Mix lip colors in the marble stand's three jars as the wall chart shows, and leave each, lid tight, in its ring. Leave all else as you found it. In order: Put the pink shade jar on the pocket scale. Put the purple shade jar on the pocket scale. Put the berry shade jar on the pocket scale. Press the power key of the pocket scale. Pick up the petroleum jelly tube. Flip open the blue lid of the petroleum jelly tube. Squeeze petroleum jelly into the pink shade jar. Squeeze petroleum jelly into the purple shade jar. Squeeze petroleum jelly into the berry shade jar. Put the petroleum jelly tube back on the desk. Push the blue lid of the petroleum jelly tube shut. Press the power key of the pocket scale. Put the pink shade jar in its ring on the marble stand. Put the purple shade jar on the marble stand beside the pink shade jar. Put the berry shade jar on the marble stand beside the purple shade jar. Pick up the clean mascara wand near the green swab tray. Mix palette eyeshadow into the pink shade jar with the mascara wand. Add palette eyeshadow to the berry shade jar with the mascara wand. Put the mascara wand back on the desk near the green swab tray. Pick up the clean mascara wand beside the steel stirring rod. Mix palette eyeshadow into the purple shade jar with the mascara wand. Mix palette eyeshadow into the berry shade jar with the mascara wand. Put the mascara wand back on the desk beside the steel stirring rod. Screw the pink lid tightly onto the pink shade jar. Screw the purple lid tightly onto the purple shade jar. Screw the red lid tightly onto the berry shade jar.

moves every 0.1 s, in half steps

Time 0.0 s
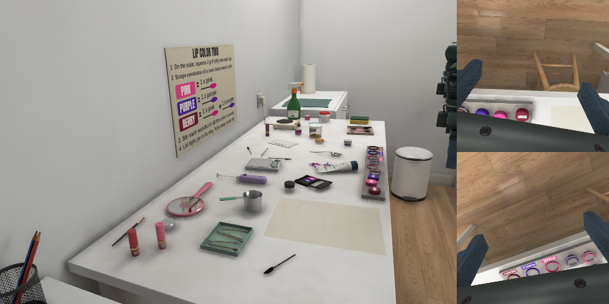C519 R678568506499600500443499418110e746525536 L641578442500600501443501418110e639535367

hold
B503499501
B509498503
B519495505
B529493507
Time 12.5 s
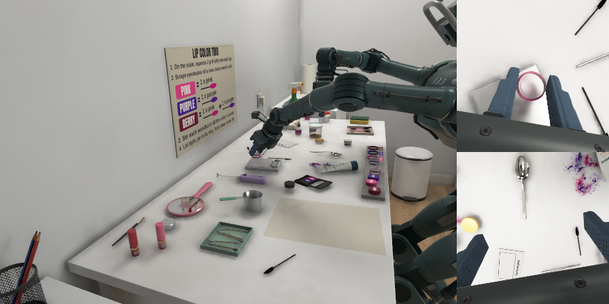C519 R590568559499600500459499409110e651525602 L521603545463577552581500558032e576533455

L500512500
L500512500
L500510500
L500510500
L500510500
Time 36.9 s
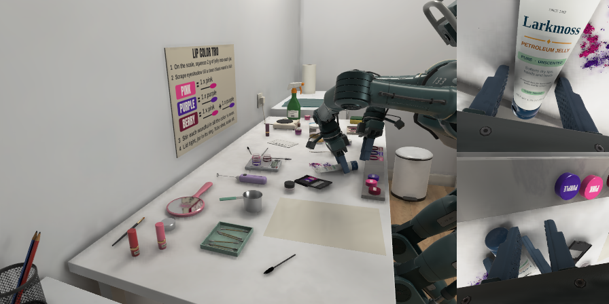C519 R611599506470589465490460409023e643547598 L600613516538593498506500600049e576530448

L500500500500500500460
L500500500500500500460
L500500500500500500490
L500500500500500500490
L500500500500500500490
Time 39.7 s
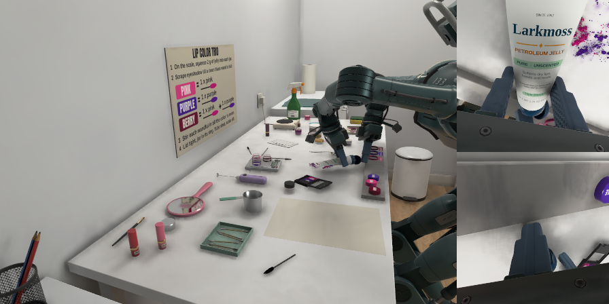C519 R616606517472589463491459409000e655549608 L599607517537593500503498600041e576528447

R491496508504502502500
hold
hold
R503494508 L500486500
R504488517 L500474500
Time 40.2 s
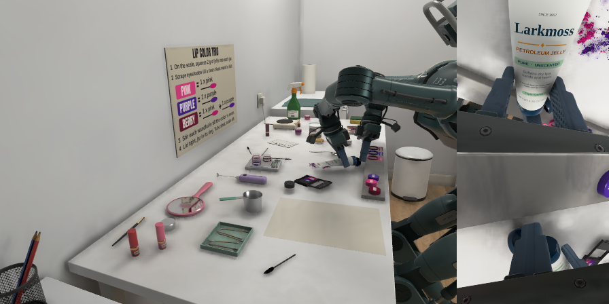C519 R615605519471589465490461409000e655548608 L600607516538593498506500600040e576528447

R501488523 L500470500
R498494526 L500474500
R496500527 L500482500
R495504525 L501488502
R498506523
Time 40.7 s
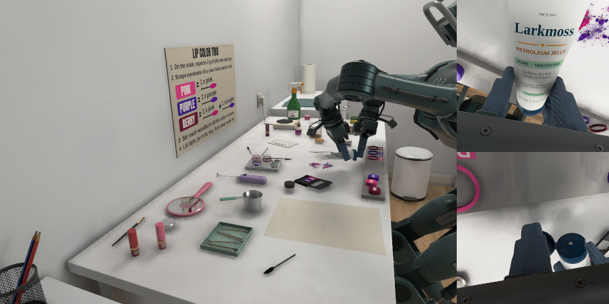C519 R614604525470589465490461409000e662547612 L600601516538593498505500600040e577525446

R502506518
hold
R501500502
hold
hold
R519486499499506498540 L491480494502502503500
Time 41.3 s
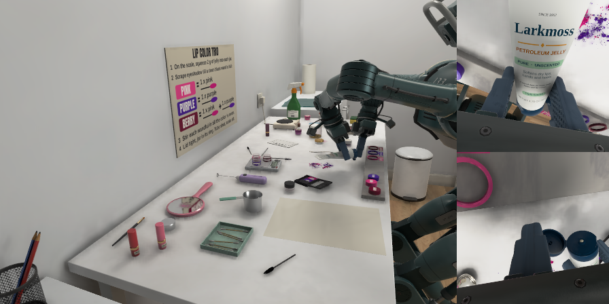C519 R615605527470589465490461409000e664547613 L600601516538593498506500600040e577525446

R528472498496516498540 L476462485508508509500
R495464496487540494540 L447466468522520522500
R450464497477566491535e483494492 L419484453532532534500e508480408
R427466495472578490500 L407492451535536539500
R426466497470580491500 L412490462535536539500
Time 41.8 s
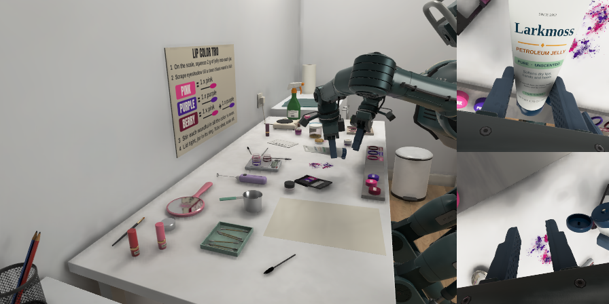C519 R609596527460586467451450428034e663546613 L584594507517598513528482594040e579520428

R427466498467580491500 L420490474535536539500
R425466499466580492500 L425490485537536541500
R425466499461578492500e468504481 L429488494537536541500
R427464498461576495500e470506479 L432486502535536539500e516530441
R425462499456576496500e467512476 L436484509537536541500
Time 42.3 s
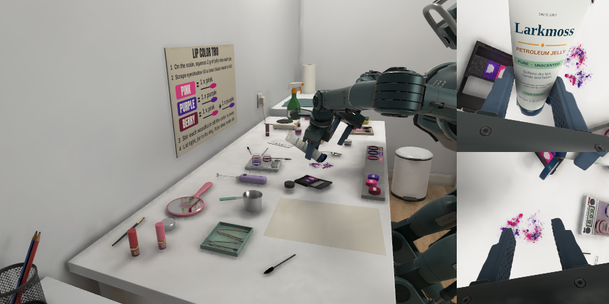C519 R589586527445579474418442498042e654548607 L564592504492589544566471570040e583528407

R427464498455574497500 L442482517537536541500e511530459
R428468500455572497500 L447486525535536539500e507536471
R425464499453572498500 L450482533537536541500e502538484
R428466500448572498500 L457484540537538541500e497548495
R428464500448570501500 L460482548537538541500e492554506
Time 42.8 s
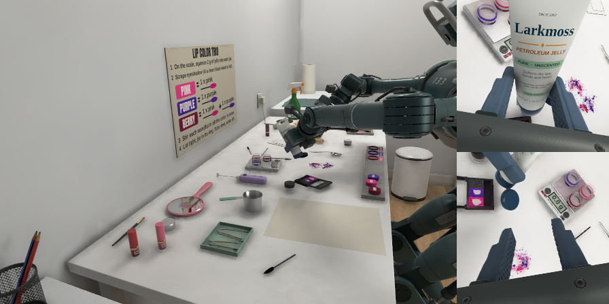C519 R569577526432571482441461571042e644551599 L550587512484563576593483533040e584538401

R428464500446570502500 L468482560537536541500
R430466499448566501500 L473482568535534539500
R444474499458552502500 L483486557528528532500
R462482501471536503500 L489490541521520524500
R481490501484518501500 L497494521512510514500
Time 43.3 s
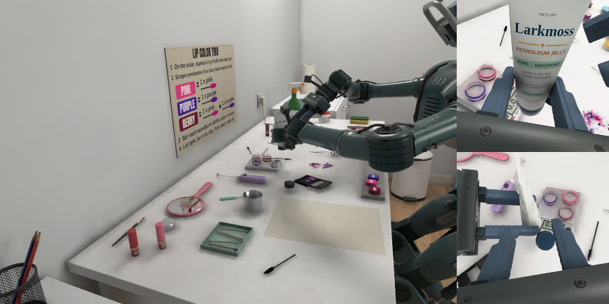C519 R553569526424565492487498599042e636556589 L543583526493535593600507505040e581557408

L500498507503504505500
hold
R501500502501500502500
R501500502
hold
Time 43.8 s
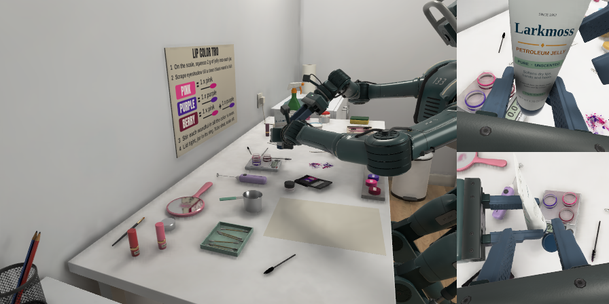C519 R552568526424564492490500599042e636556589 L543583527494534594600509504040e581559409

R498500501 L498500501
R487498509 L489498509
R474498519 L476498521
R453498534 L457500536
R433500547 L441502549
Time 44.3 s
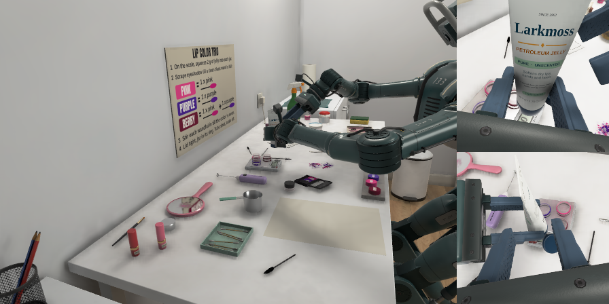C519 R544568532424564492490500599042e636555588 L536582533494534594600509503040e579560415

R418508554 L434504556
R410520553500500500500 L434508556499500503500
R415530542 L444512547
R426538530 L457514533
R447542514 L476514518
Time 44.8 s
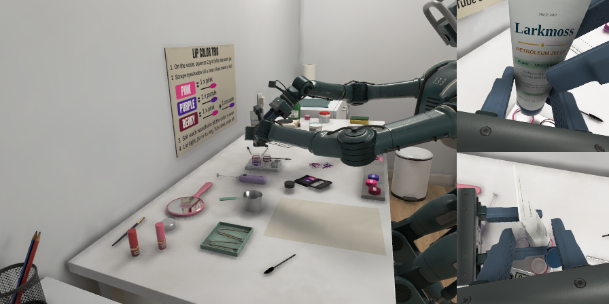C519 R523575544424565492490500600042e631555581 L522586545494534594599510503040e576564437

R465540502 L492514506
R479530497 L498510501
R486518497 L500506500
R492510498
hold
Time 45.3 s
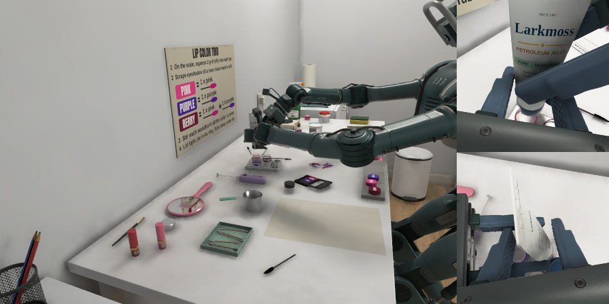C519 R518581543424564492490500600042e629557576 L522588546494534594599510503040e576565439

hold
hold
R502500499500500500494
hold
R500500500500500500494
hold
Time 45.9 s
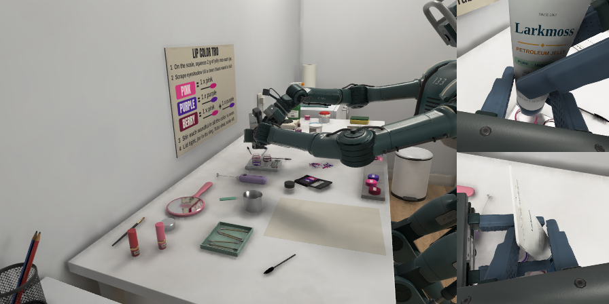C519 R518581543424564492490500599031e629557576 L522588545494534594599510503040e576565439

R500500500500500500494
hold
R502500499500500500494
hold
R500500500500500500494
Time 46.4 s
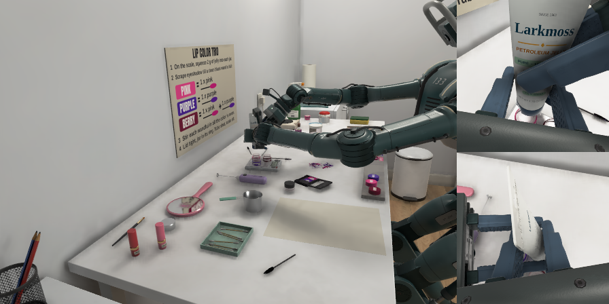C519 R518581543424564493490500600019e629557576 L522588545494534594599510503040e576565439

hold
R500500500500500500494
hold
hold
hold
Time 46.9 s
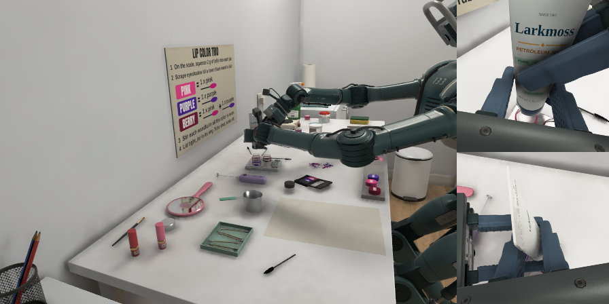C519 R518581543424564493490500600018e629557576 L522588545494534594599510503040e576565439

R502500499500500500494
hold
R499500498499500498504
R499500498
R500498500500500500500
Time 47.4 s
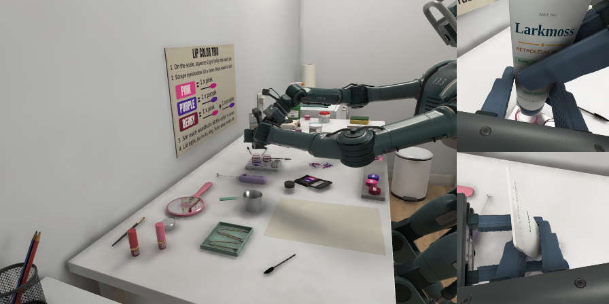C519 R518581543424565493490500600016e629557575 L522588545494534594599510503040e576565439

hold
R502500499
hold
hold
hold
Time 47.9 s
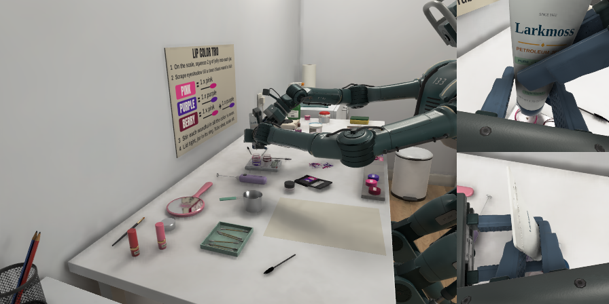C519 R518581543424564493490500600016e629557576 L522588545494534594599510503040e576565439

hold
hold
hold
hold
hold
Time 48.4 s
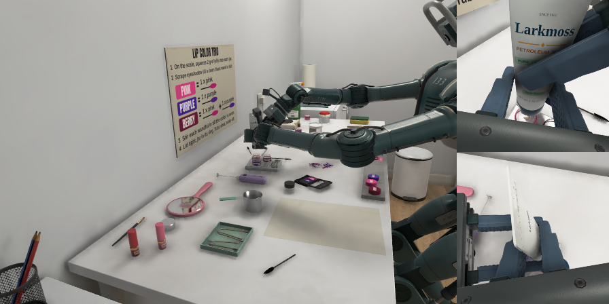C519 R518581543424564493490500600016e629557576 L522588545494534594599510503040e576565439

hold
hold
hold
hold
hold
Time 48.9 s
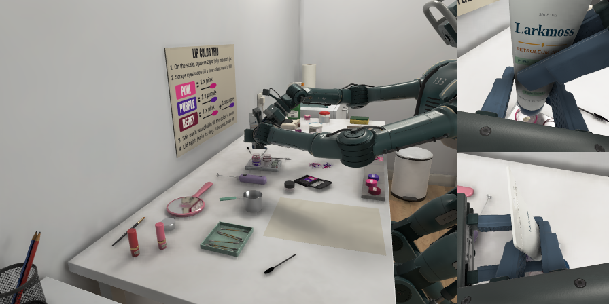C519 R518581543424564493490500600016e629557576 L522588545494534594599510503040e576565439

hold
hold
hold
hold
R500500500500500500516
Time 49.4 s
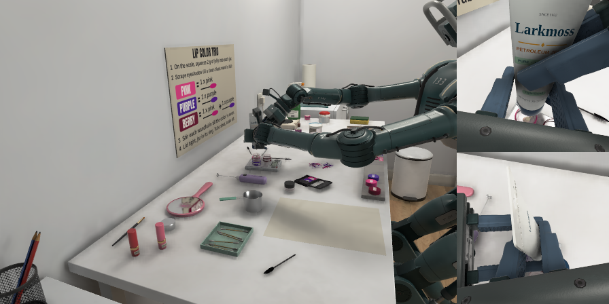C519 R518581543424564493490500600016e629557576 L522588545494534594599510503040e576565439

hold
hold
R500500500
hold
hold
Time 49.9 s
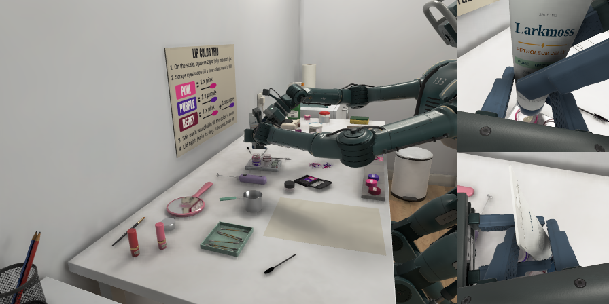C519 R518581543424564493490500600032e629557576 L522588545494534594599510503040e576565439

hold
hold
hold
hold
hold
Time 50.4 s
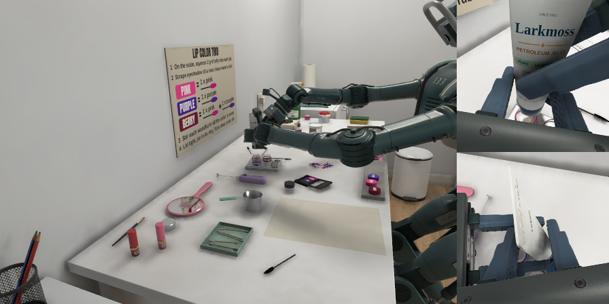C519 R518581543424564493490500600032e629557576 L522588545494534594599510503040e576565439

hold
hold
hold
hold
hold
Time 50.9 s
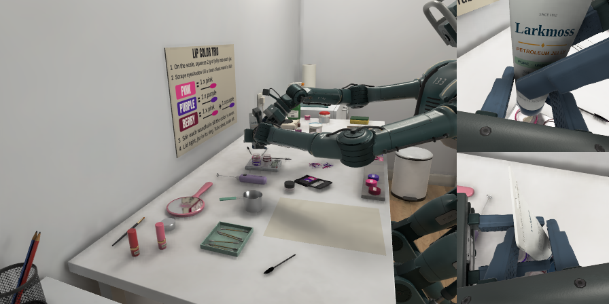C519 R518581543424564493490500600032e629557576 L522588545494534594599510503040e576565439

hold
hold
R500500500500500500494
hold
hold
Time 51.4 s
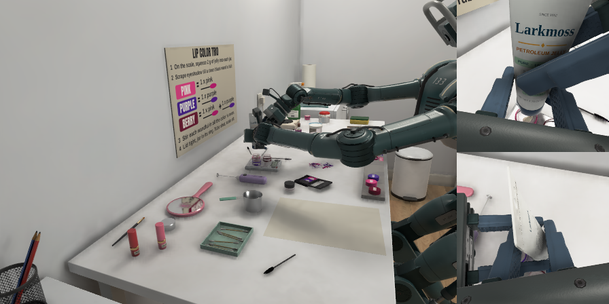C519 R518581543424564493490500600026e629557576 L522588545494534594599510503040e576565439

R500500500500500500494
hold
R502500499500500500494
hold
R499500498500500500494
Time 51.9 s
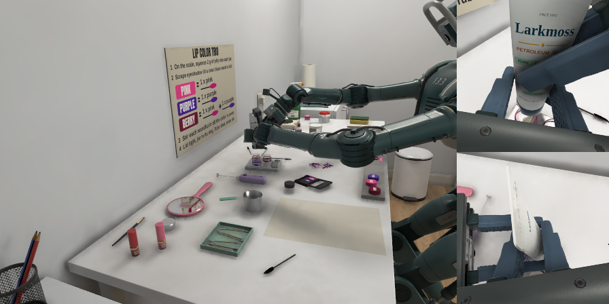C519 R518581543424564493491500600018e629557576 L522588545494534594599510503040e576565439

R499500498
hold
hold
R502500499500498500494
hold
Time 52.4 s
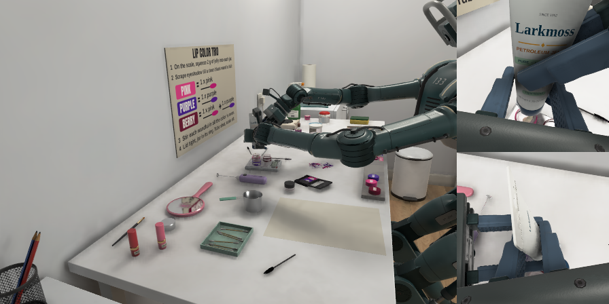C519 R518581543424564493490499600017e629557576 L522588545494534594599510503040e576565439

hold
R499500498499500498500
R499500498499500498494
hold
hold
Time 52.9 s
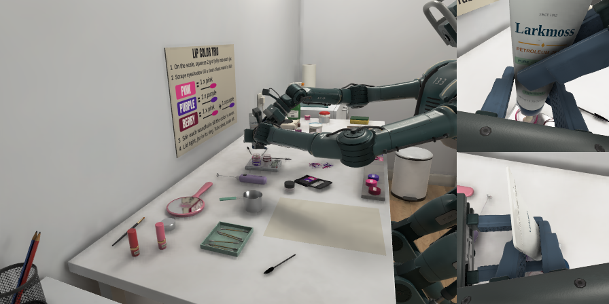C519 R518581543424565493490500600016e629557575 L522588545494534594599510503040e576565439

hold
hold
hold
hold
hold
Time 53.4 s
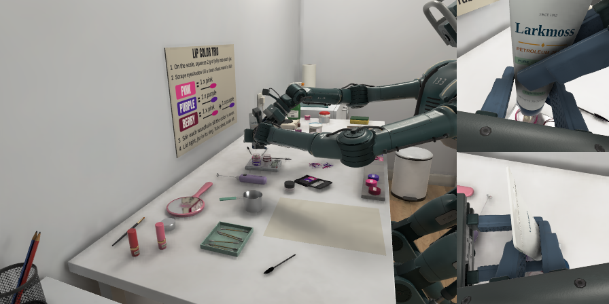C519 R518581543424565493490500600016e628557575 L522588545494534594599510503040e576565439

hold
hold
R500500500500500500516
hold
hold
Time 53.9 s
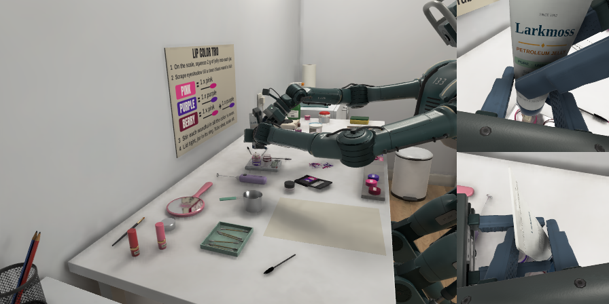C519 R518581543424565493490500600032e628557575 L522588546494534594599510503040e576565439

R500500500
hold
hold
hold
hold
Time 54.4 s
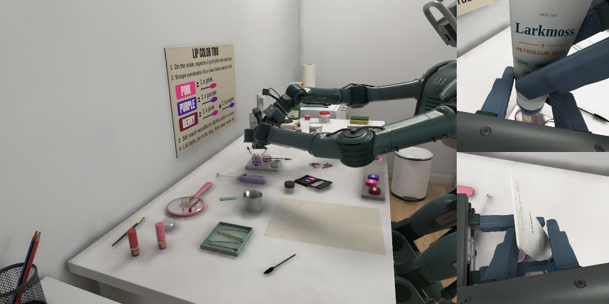C519 R518581543424565493490500600032e628557575 L522588546494534594599510503040e576565439

hold
hold
hold
hold
hold
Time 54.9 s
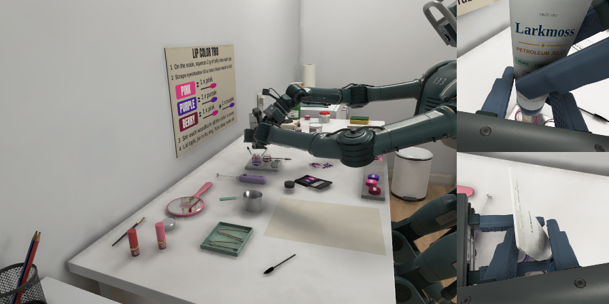C519 R518581543424565493490500600032e628557575 L522588545494534594599510503040e576565439

hold
hold
hold
hold
hold
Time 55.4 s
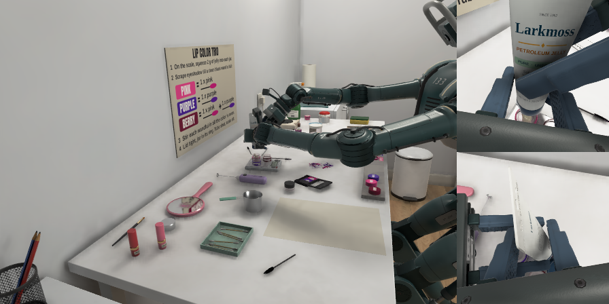C519 R518581543424565493490500600032e628557575 L522588545494534594599510503040e576565439

R501494494 L500494493
R500488486 L500490486
R499488474 L498488475
R498494468 L498494468
R497500463499500503500 L499500462
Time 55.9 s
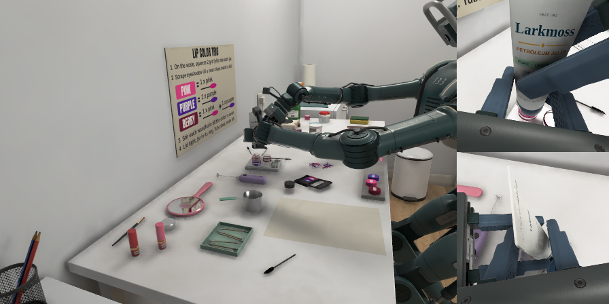C519 R518579537424564493490500600032e627556573 L521586540494534594599510503040e576564434

R498504465 L499506462
R500510471 L497510471
R499512481 L499512481
R501508490 L499510491
hold
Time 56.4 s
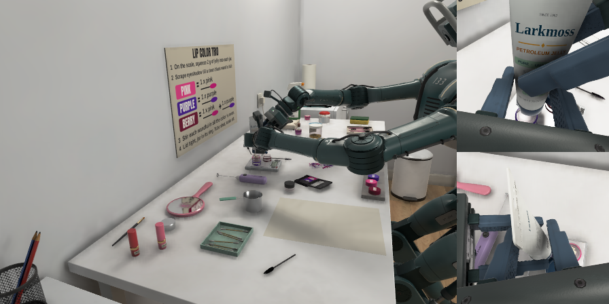C519 R518581532423564492490500600032e626557570 L521588534494534594599510503040e577566429

hold
L500498500499498498500
L500498500
L500500500500500500500
hold
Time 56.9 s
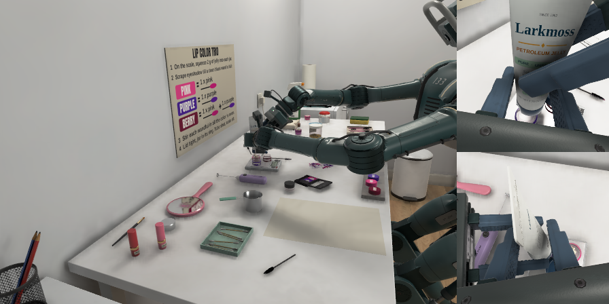C519 R518581532423564492490500600032e626557570 L521588534493534594600509504040e577565429

hold
R500500500500500500494
hold
hold
R500500500500500500494
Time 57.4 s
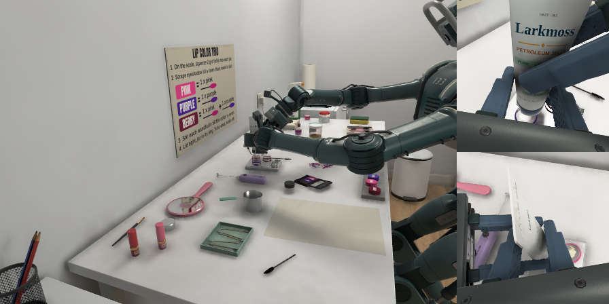C519 R518581532423564492490500600023e626557570 L521588534494534594600509503040e577566429

hold
R500500500500500500494
hold
R499500498500500500494
hold
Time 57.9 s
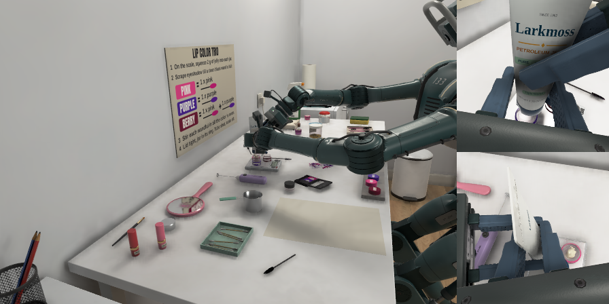C519 R518581532423564493490500600018e626557570 L521588534493534594599509504040e577566429

R500500500
hold
R500500500500500500494
hold
hold
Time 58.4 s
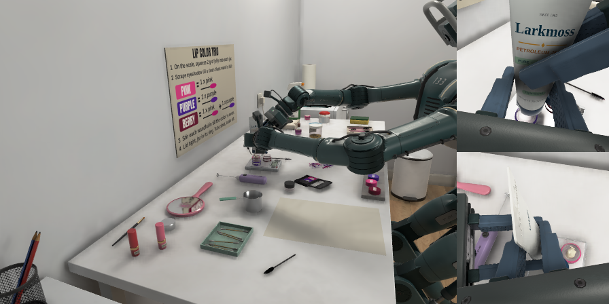C519 R518581532423564493490500600017e626557570 L521588534493534594600509504040e577566429

hold
R500500500500500500494
hold
hold
hold
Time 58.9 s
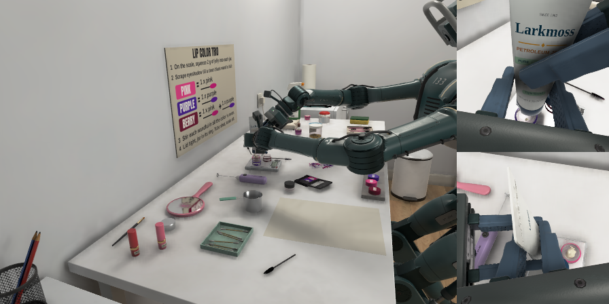C519 R518581532423564493490500600016e626557570 L521588534494534594600509504040e577566429

hold
hold
hold
hold
hold
